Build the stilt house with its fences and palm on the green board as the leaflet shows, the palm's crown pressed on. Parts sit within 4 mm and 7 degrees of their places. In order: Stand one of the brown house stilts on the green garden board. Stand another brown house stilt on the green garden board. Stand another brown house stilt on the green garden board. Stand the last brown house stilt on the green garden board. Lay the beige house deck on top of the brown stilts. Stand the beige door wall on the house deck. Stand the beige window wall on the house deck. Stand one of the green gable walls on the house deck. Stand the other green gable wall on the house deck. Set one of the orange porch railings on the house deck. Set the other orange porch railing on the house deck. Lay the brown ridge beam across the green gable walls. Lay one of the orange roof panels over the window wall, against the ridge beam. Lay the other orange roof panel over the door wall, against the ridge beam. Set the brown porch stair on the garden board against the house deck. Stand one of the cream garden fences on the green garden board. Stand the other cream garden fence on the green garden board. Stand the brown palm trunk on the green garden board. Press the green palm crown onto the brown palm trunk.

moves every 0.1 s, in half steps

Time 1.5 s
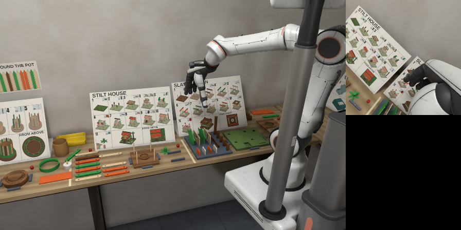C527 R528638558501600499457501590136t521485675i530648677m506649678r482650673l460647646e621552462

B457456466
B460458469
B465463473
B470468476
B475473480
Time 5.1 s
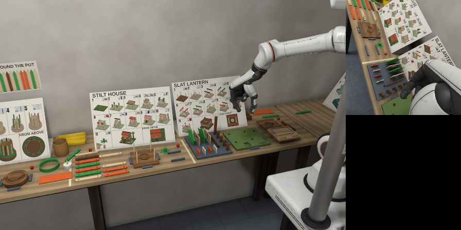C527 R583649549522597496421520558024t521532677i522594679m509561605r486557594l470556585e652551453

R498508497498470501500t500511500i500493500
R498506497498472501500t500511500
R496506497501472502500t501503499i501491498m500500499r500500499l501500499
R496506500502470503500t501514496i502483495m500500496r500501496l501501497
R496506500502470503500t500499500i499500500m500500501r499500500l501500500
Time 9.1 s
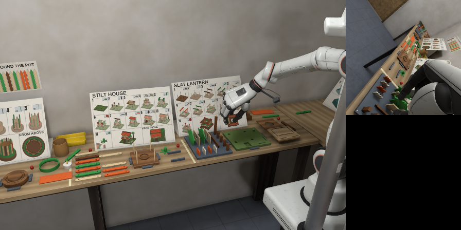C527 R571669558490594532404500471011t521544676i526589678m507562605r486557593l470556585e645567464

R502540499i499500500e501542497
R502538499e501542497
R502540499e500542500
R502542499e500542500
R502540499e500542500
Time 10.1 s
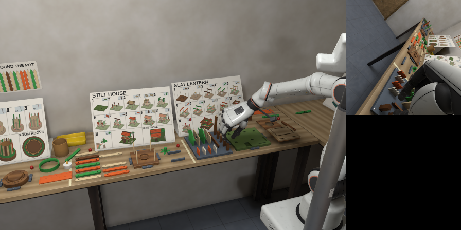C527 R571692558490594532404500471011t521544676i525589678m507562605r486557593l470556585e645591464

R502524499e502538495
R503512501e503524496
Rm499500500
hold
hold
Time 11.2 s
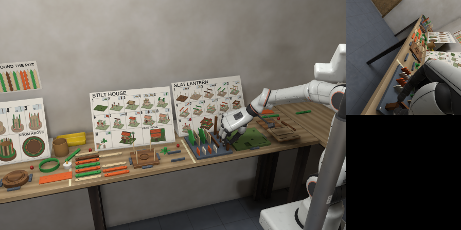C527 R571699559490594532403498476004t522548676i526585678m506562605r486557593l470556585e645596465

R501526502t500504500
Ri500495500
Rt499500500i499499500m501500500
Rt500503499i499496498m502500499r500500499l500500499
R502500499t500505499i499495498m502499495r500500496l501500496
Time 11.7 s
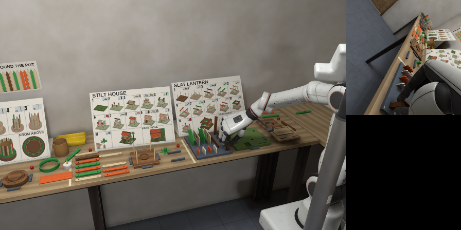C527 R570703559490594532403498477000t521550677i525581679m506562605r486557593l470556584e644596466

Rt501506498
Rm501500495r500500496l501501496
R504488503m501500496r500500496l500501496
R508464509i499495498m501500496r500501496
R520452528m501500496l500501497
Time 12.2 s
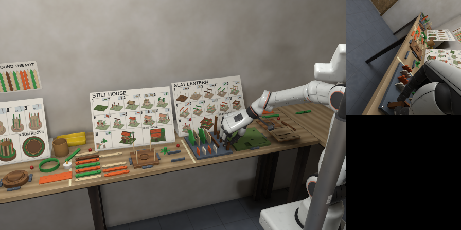C527 R571700560490594532403498477000t521551676i524581678m508562598r486557586l470557578e645596465

R540462558m501501497r499502498
R555482581500502500500
R563494591502502499500
R564500593
R563502591502502499500t500505499m500500499r500501499
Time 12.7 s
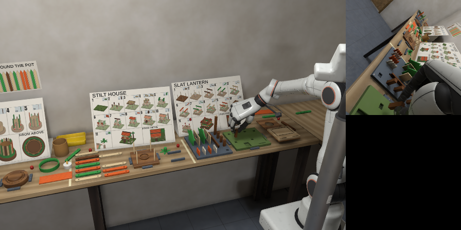C527 R585694581490594533403498477000t521551676i523580678m509563595r486559584l469558576e643597477

R562502589503502498500
R562504589
R554512575503502498500
R537524550
R520526528
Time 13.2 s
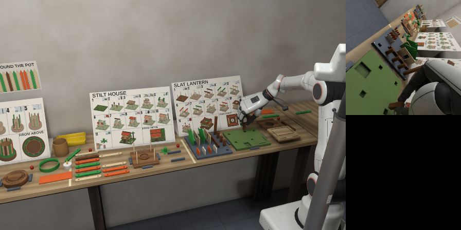C527 R599696601491594534402498479000t520551676i523580678m509563594r486559584l469558576e644602495

R509516511
R504504503
Rt499505499
hold
hold
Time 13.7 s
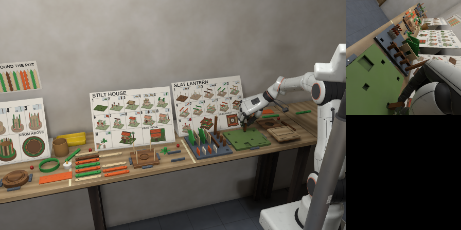C527 R601700604491593535402499479000t520551676i523580678m509563594r486559584l469558576e644603496

hold
hold
R499496498
hold
hold
R501498497
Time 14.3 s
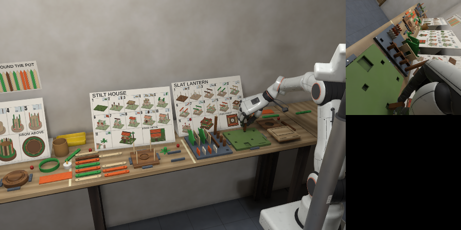C527 R601699604491593535402499479000t519551677i523580678m509563594r486559584l469558576e644603496

hold
hold
R503500496497500502500
R503502496495500503500
R503514498
R501522497498500501500
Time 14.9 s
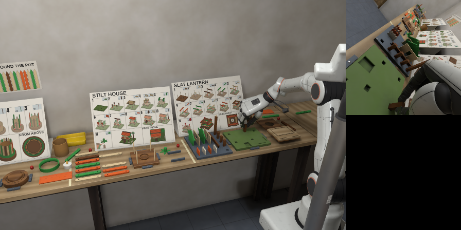C527 R601702603490594532402497479000t519551677i523580678m509563594r486559584l469558576e644604498

R501516497
hold
hold
hold
Rt501503499i500497499
Rt500501500i500499500
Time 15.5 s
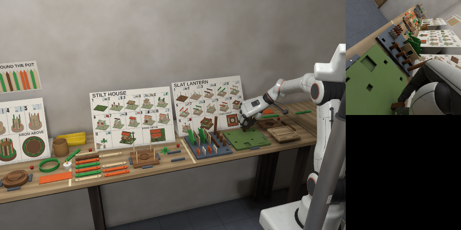C527 R601703603490594532402497479000t519551677i523580678m509563594r486559584l469558576e644604498

Rt500499500i500501500
Rt500498500i500502500
Rt500498500i500503500
Rt500497500
Rt501495500i499506500m500500503r500499503l500499502
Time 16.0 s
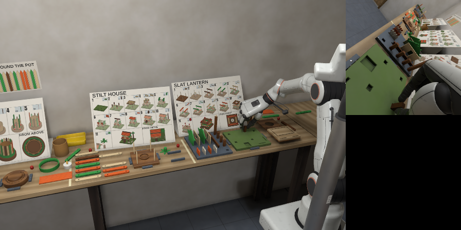C527 R601703603490594532402497479004t518548677i523583678m509563594r486559584l469558576e644604498

Rt502496500m500498505r500500504
Rm500498506r500500505l500499502
Ri499502500m500499507r500501504l501500502
Rt501500500m500499504r500500503l501500502
Rm499500503r500500503l501500502
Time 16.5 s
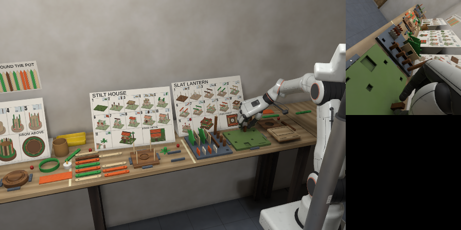C527 R601703603490594532402497479009t521545677i522589678m509561603r486559590l470557580e644604498

R502486499m499501502r500499502l500500502
R501462497r500499502l500500502
R489450485l500500502
R463462459501498497500m500500501r500499502l500500502
R440482435501496497500m500500501
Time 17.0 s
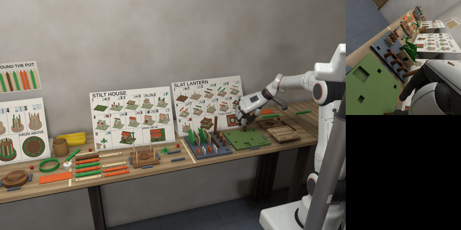C527 R595695597490594532402498478010t521544677i522589678m509561605r486558593l469556583e644602493

R430492425499494498500l501499501
R429498423499494498500i501500500m499500500l501499501
R428500421500494500500
R431502422500494500500
R432506424500494500500
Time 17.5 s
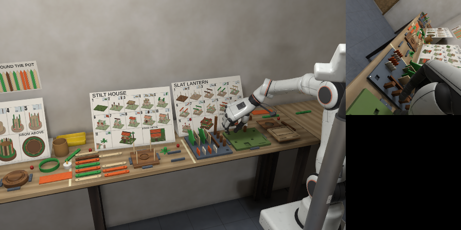C527 R576695576491594532404500473009t521544677i523589678m508561605r486557594l470555584e641598478

R439514433500494500500
R460522454500496500500
R478522473
R492512491
Rm499500500
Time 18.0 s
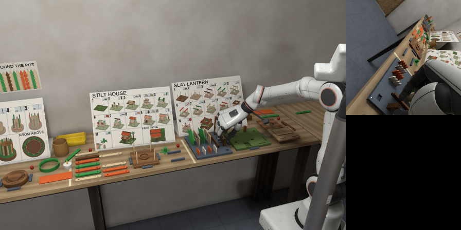C527 R567700568491594533404501471009t521544677i523589678m508561605r486557594l470555584e641597474

hold
hold
R502500499i501500500m499500500
R502500499500498500500
Rm498500500
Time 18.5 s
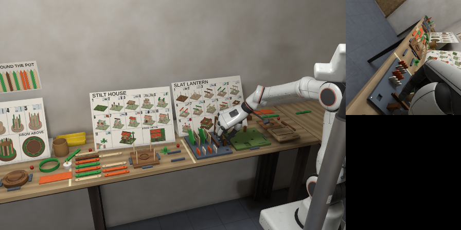C527 R567700568490594532405501470009t521544677i524588678m507562606r486557594l470555584e641597474

R503500501i501500500
Ri501501500
Ri501501500m499500500
Ri501501500m499500500
Rt501503500i500500501
R500504500499504503500t500505500i500498500
R501510502499508503500t500505500i500497500
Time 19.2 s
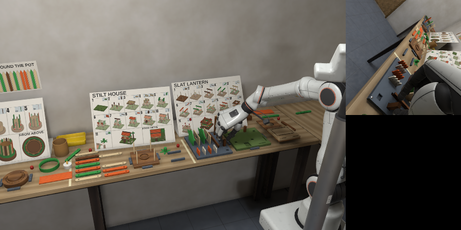C527 R567701568490594532404500471007t521547677i527588678m505562606r486557594l470555584e641597475

R503512501499510503500t500505500i501495500m499500500
R501508502499508503500t500505500
Rt500505500i501496500
Rt500505500i499495500
R502500499t500501499i498498499m501500500
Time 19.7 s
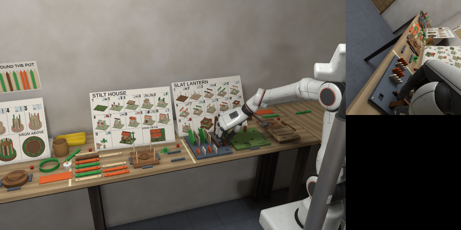C527 R568703569491594532403498477000t521553677i528583679m504562605r486557594l470555584e641597475

Rt501504498i498495498m502500497r500500497l500501498
Rt501505498m503499495r500500496l501500496
Rt501507498i499495498r500500496l501501496
Rm501500495r500500496l501501496
Rt501506499i499495499m501500495r500500496l500501497
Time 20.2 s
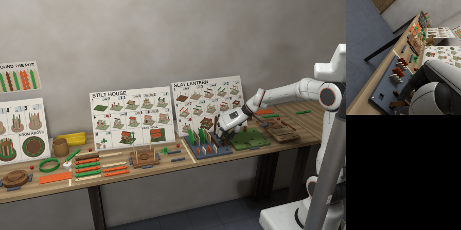C527 R568703569491594532403498476000t521553676i525582678m507561601r486557590l470556580e641597475

Rr500500496l500501497
R502496499m501501496r500501497
Rm500501497
Ri499495498m501501498r499502498l500500499
hold
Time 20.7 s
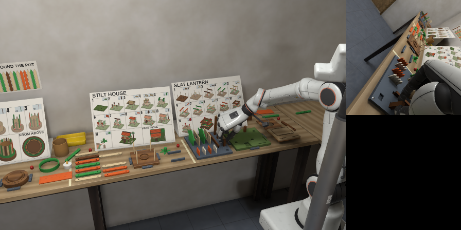C527 R568703568491594532403498476000t520553677i524582679m508563594r486558585l470558577e641597475

hold
R503478501t500505498
R508456507501500502500
R527448524502500503500
R545458543505498504500
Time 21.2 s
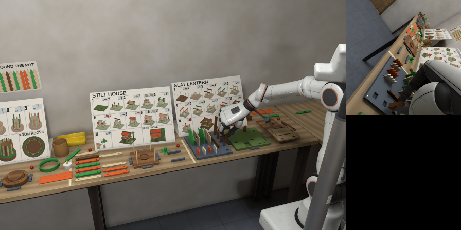C527 R570695571489594533403497476000t519553676i523582678m509563594r486559584l469558576e642597473

R545480567
R533502578502498503500
R522516584502498503500
R517520580504500503500
R511522556
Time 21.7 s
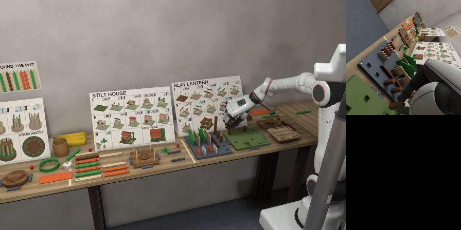C527 R578695591485593535404494474000t519553676i523582678m509563594r486559584l469558576e640600488

R506522531503500501500
R503514514
R501504506
hold
hold
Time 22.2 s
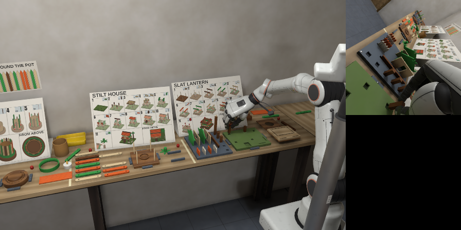C527 R579699596485592535404494474000t519553676i523582678m509563594r486559584l469558576e640602493

hold
R503502498497500499500
R503506498494500497500
R502516499495500498500
R501522497
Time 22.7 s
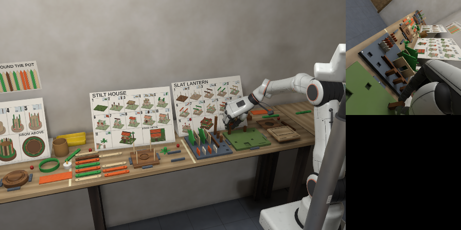C527 R579701596486594533403495474000t519553676i523582678m509563594r486559584l469558576e639603495

R502516499
hold
hold
hold
Rt500503499i500497499
Rt500501500i500499500
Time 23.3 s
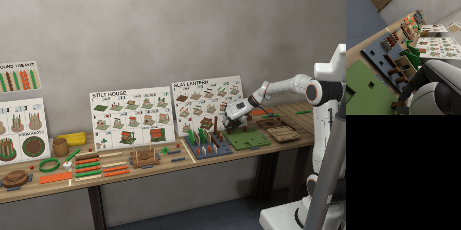C527 R579703596486594533403494474000t519553676i523582678m509563594r486559584l469558576e639603496

Rt500499500i500501500
Rt500498500i500502500
Rt501498500i500503500
Rt500497500i499503500
Rt501494500i499505500m500500503r500500503l500499502
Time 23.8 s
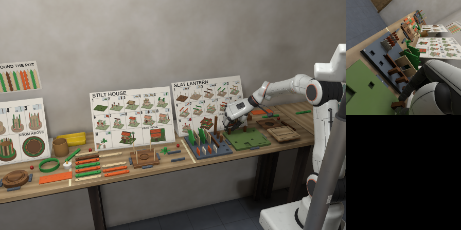C527 R579703596486594533403494474003t519550677i522585678m509563594r486559584l469558576e639603496

Rt501494500m500498505l501497504
Rt502496500m500498506l501498504
Rm500498505r500500503l501498504
Rm500500503r500500503l501500503
Rm499500503r500500503
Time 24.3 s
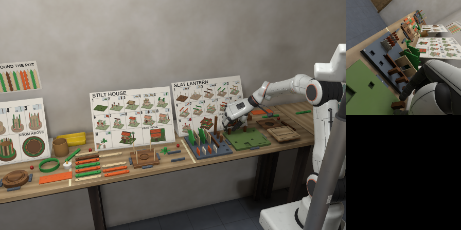C527 R579703596486594533403494474009t521544676i522589678m509560602r486559589l470554582e639603496

R501484497m499501503r500500503l501501502
R499460494
R485452478499498498500m500501502r500499502l500500502
R465462451500496496500l500500501
R447482431501496493500i500499500m499501501r500499501
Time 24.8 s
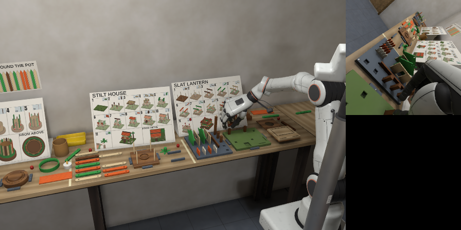C527 R575695591487594532404496473010t521544676i522589678m509561605r486558593l470555584e639601490

R442494422501496493500r500499501
R452508435500496496500
R473526460501498497500i501500500
R490530483
hold
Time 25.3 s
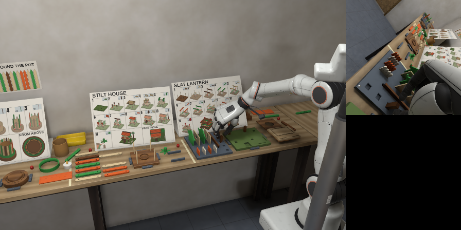C527 R565699578491594533404501471010t521544676i523589678m508562605r486557594l470555584e638599482

hold
R502498499
Rm499500500
R502502499t500505500i500495500
R502508499499504503500i501495500
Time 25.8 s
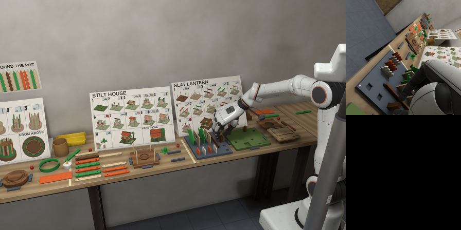C527 R565700577490594532404500471006t521547677i523586679m507562605r486557594l470555584e638599483

R502512499499508503500i501494500
R503510501499508503500t500504500i501494500
R502506499499506503500t500504500i500495500
Rt500504500i500494500
Rt500502499i500496498m501500499
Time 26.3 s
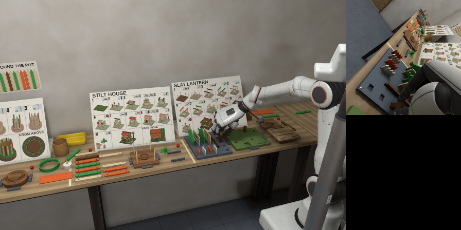C527 R565703577491594532403498477000t521551677i524581679m507562605r486557594l470555584e638599482

Rt501504498i501494497m501500496r500500496l501501497
Ri500495497m501500495l501501496
Rt501508499i500494499m501500495r500500496
Rt501507499m501500496r500500496l500501496
R503486498m501500496r500500496
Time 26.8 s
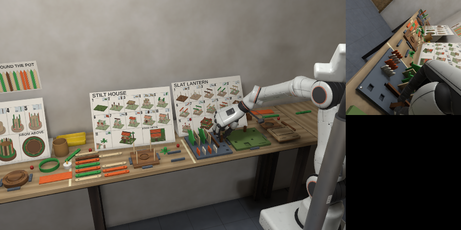C527 R565703577491594532403498476000t521551677i524580679m509562599r486557588l470557579e638599482

R506466499i500493498m500500496r500501496l500501497
R524456502
R557464507
R580476512t500506498i501493498m500500498r499502498l500500499
R592490512501500497500
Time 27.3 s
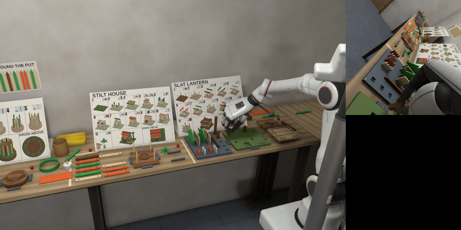C527 R578694579490594533403498476000t521551677i523580679m509563595r486559584l469557576e641598478

R594498511
R594500511
R592502512500500496500
R589506512
R572514510
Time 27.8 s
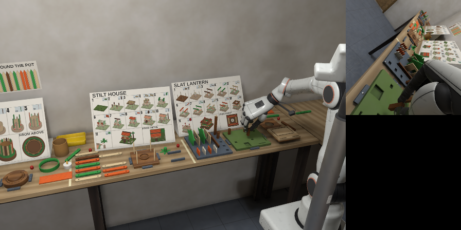C527 R602695582491594534403499476000t520551677i523579679m509563594r485559584l469557576e645597477

R547524506
R524526502
R510516501
hold
R502500499
hold
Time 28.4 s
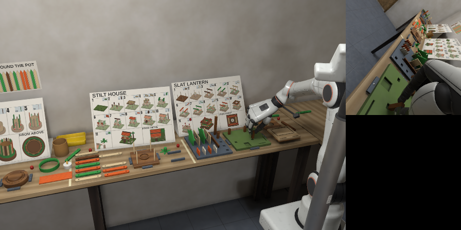C527 R607699583492594533403500476000t520551677i523579679m509563594r485559584l469557576e646598479

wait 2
R501500497498500501500
R501504497495500503500
R501516497
R502524499
R500516500
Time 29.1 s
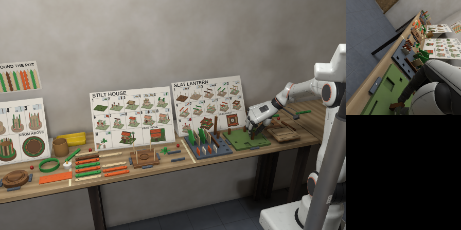C527 R607702583491595531403498476000t520551677i523579679m509563594r485559584l469557576e646598482

hold
R501500497
hold
Rt500505499i501495499
Rt500502500i500498500
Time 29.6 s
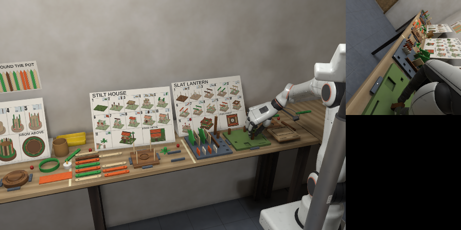C527 R607703583491595531403498476000t520551677i523580679m509563594r485559584l469557576e646598482

Rt500499500i500501500
Rt501499500
Rt501498499i500502499
Rt501498500i500503500
Rt500494500i499508500m500500502r500499502l500500501
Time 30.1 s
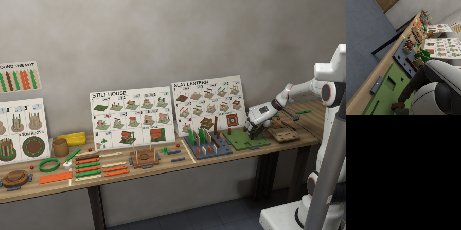C527 R607703583491595531403498476003t520548676i523581678m509562594r485559584l469557576e646598482

Rt501494500i499508500m500500503l500500502
Rt501497500m500500503r500501505l500500504
Rm500500503r500501505l500501504
Rm500500503r500501504l501500502
Rt500501500i499500500m500500503r500500503l501500502
